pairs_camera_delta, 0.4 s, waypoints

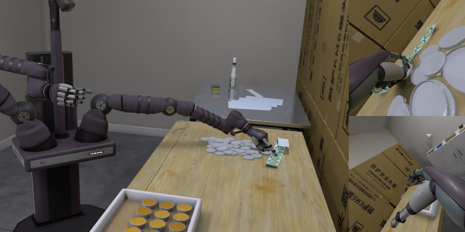R -339 -87 1451, 99 12 2, 0 14 -99, 114, tips 15 -24 137, 21 109 141, 4 109 141, -13 110 136, -28 111 118. L 478 203 2027, 37 92 14, -68 17 71, 0, tips 34 -89 105, 29 -119 140, 5 -31 67, -8 -30 61, -21 -30 56. Camera 727, 4 -96 -28

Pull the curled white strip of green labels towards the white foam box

R: position x=+0 y=+0 z=+0 rotation rx=+0.0 ry=+0.0 rz=-0.1 | L: position x=-4 y=+3 z=+1 rotation rx=+0.5 ry=+0.5 rz=+0.7 thumb thumb_x=+1 thumb_y=+0 thumb_z=+1 index index_x=+0 index_y=+8 index_z=+2 middle middle_x=+0 middle_y=+0 middle_z=+0 little little_x=+0 little_y=+0 little_z=+1
